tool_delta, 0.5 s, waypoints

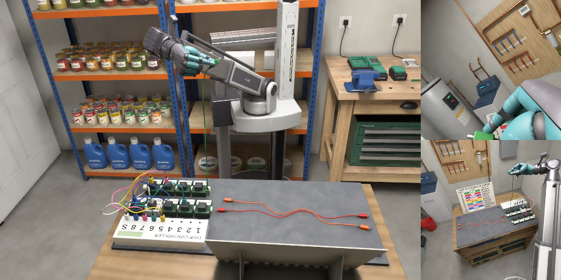R -23 368 1006, 96 26 -12, -13 0 -99, 0, tips 14 38 121, 17 60 122, 7 33 70, -8 29 64, -17 31 56. Base. Camera 925, -4 54 84, 100 7 0

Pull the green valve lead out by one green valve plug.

R506476512500501500500t503516494i502484495m500500500r499500498l500500501 B500500500
